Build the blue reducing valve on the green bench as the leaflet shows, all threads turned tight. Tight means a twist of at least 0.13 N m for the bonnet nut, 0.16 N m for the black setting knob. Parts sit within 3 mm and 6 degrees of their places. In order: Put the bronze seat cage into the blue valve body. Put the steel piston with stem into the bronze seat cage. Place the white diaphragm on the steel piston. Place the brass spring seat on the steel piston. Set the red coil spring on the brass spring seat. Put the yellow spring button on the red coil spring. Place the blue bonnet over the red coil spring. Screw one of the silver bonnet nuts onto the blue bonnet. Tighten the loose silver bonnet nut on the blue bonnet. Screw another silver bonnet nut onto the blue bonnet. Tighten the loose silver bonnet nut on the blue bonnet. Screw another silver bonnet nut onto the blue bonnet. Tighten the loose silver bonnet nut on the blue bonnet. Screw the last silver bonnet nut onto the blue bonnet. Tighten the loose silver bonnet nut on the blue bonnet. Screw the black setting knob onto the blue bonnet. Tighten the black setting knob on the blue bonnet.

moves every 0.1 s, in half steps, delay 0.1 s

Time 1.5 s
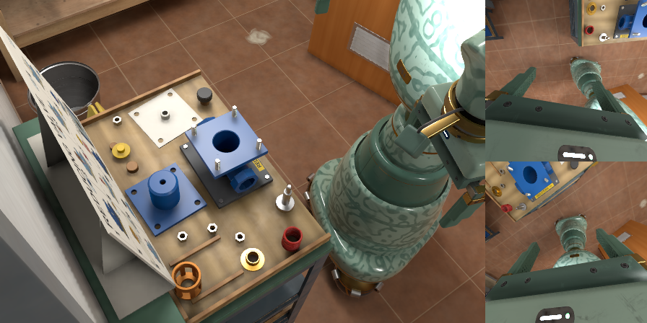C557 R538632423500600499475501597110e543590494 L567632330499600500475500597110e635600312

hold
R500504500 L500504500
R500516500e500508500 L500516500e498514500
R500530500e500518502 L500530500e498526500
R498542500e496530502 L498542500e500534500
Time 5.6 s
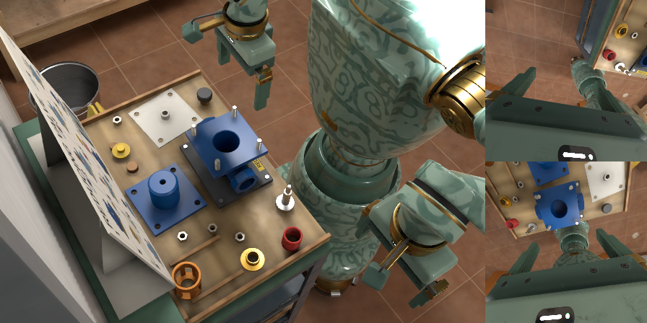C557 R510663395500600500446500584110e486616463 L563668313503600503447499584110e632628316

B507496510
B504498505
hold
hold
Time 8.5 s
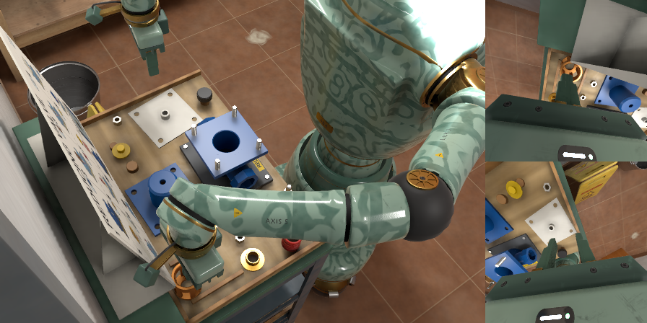C557 R464689429500600500462500592037e471634501 L489696321493600496445499584000e565638324

L502496500
hold
hold
hold
L492522508
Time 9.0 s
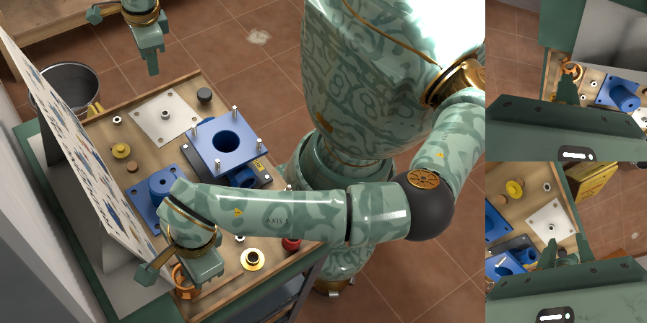C557 R464689429500600500462500592037e471634501 L489696321493600496445499584000e565638324

L484546514
L486550510
L496540504
L502522502
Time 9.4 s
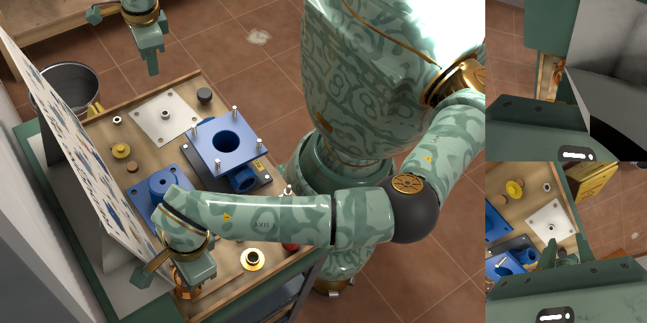C557 R464689429501600500462500592037e471634501 L486706323493600496445499584000e563643324

L502510500500500500524
hold
L500502500
hold
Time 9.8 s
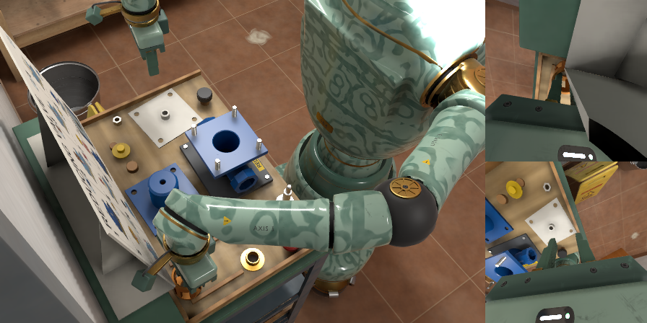C557 R464689429500600500462500592037e471634501 L486707323493600496445499584017e562644324

L502494502
L502466504
L502434510e504462508
R502498502 L507416528500498502500e508446510
L511414548500496500500
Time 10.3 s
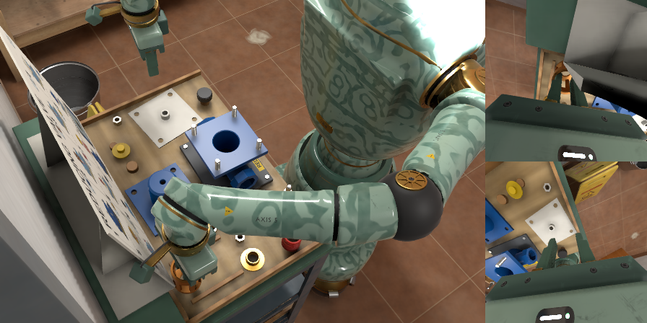C557 R464689429500600500462500592037e471635501 L487696326493600496445499583017e564637325

L514424564500496500500
L518436580500496500500
L522450591500494500500
L522460597500494500500
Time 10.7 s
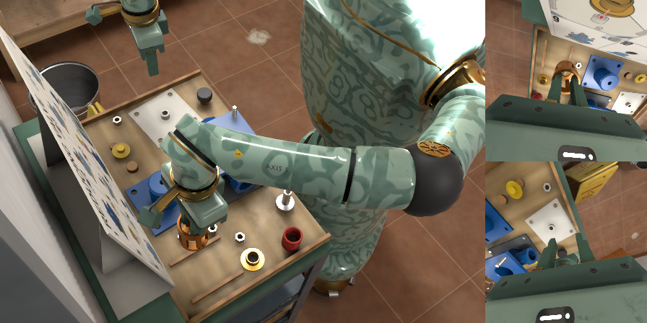C557 R464689429500600500462500592037e471635501 L491681345493600496441499581017e566626329

L522466597500494500500
L522466599500494500500
L522466599500494500500
L522466599500494500500
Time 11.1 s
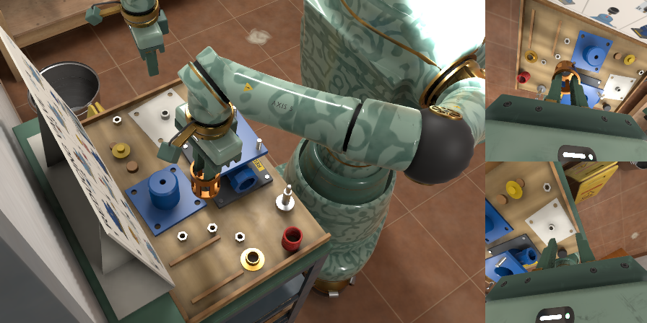C557 R464689429501600500462500592037e471635501 L496675364493600495438499578017e566617336

L522466597502496500500
L522468593502496500500
L518482578500496500500
L515498560500496500500
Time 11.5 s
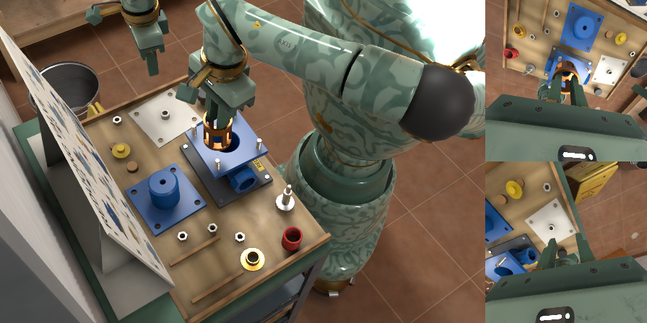C557 R464689429500600500462500592037e471635501 L500670384493600495435499576017e564609346

L509516540
L505528522502498500500
L504520508
L502504502
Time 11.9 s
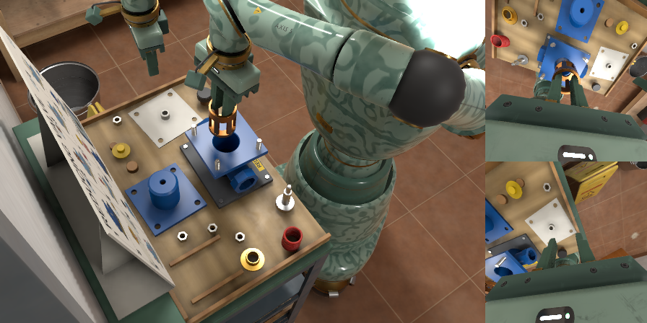C557 R464689429501600500462500592037e471635501 L502675389494600496434499575017e562609348

hold
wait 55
L502500500
L508518500500502500500
L512536500502506498500
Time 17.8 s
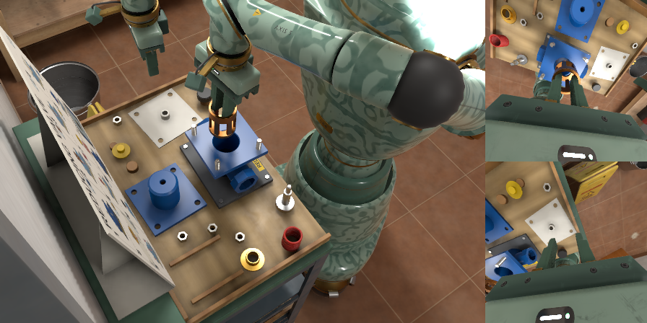C557 R464689429500600500462500592037e471635501 L502676389493600496434499575017e562610347

L512538500
L508530500500504500500
L504518502500502500500
L502510502
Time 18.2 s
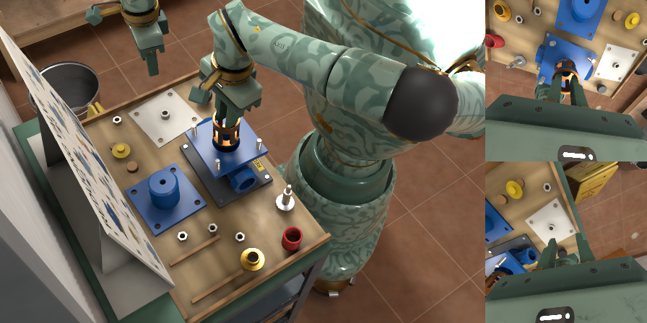C557 R464689429500600500462500592037e471635501 L504683389494600497437499577017e561613345

L502506500
L502508500
L502514500
L502524502
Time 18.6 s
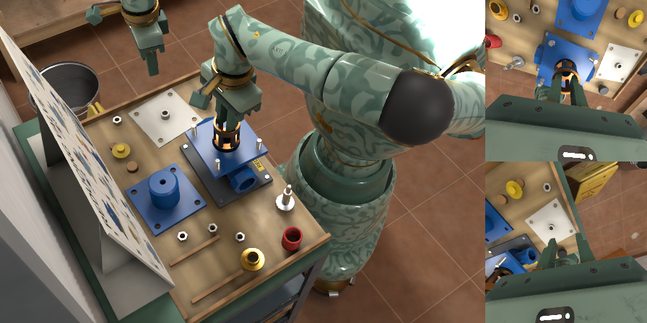C557 R464689429500600500462500592037e471635501 L504686389494600497437499577017e560615344

L502536502e490508502
L502544502e488514498
L502544502
L502544502
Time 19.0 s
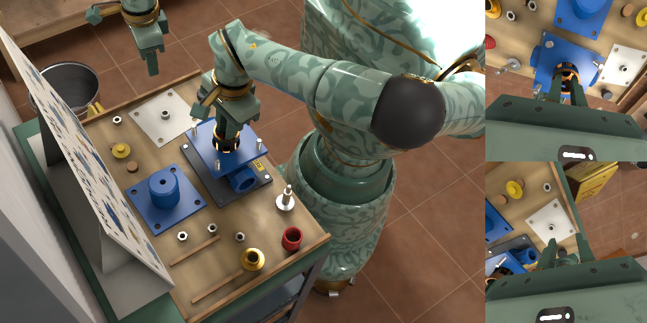C557 R464689429500600500462500592037e471634501 L503695389494600497436499577017e557618344

L502536502
L502524504
L502510502
L502502502
